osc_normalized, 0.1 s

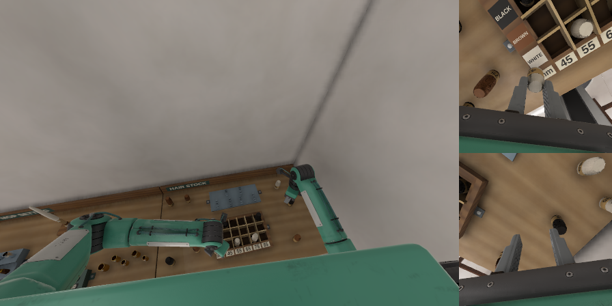R 475 -352 140, 0 0 -100, 77 -64 0, 42. L 296 31 102, 0 0 -100, -64 -77 0, 23. Base. Head -6 47. Camera 133 -10 881, 68 -8 -73, -11 -99 0

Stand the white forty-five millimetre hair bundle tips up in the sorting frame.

[0.039, -0.115, -0.094, 0.000, 0.000, 0.000, 0.23, 0.046, -0.101, -0.002, 0.000, 0.000, 0.000, 1.00, 0.000, 0.000, 0.000, 0.000, 0.000]
